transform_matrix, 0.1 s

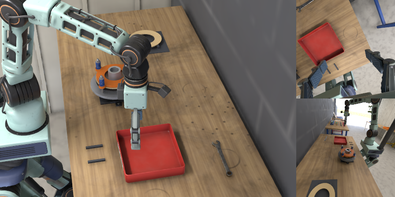R 368 -294 252, -1 0 -100, -23 -97 0, 116. Base. Camera 203 -1342 1231, 14 76 -63, 98 -19 -1
matrix: 0.974 -0.227 -0.006 0.368 -0.227 -0.974 0.001 -0.294 -0.006 0.000 -1.000 0.252; gripper: 0.116
base: 0.000 0.000 0.000

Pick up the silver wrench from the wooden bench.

matrix: 0.909 -0.418 -0.001 0.423 -0.418 -0.909 0.000 -0.281 -0.001 0.000 -1.000 0.243; gripper: 0.103
